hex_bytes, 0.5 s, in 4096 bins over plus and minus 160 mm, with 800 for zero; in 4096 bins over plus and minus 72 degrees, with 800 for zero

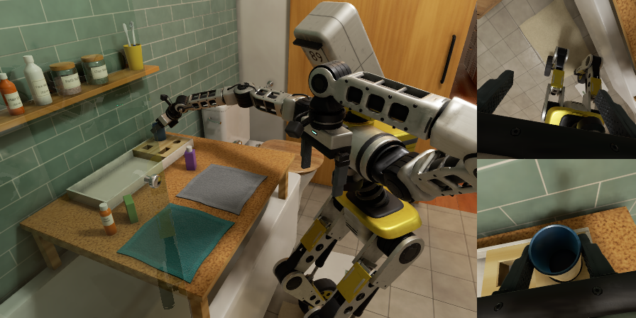R -406 588 1383, -69 64 33, 43 0 90, 57. L 161 374 581, 0 100 0, -35 0 94, 110. Base. Camera 689, -2 49 87, 100 4 0

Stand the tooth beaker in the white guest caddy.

75A8008938008008008C8800800800800800800000800800800
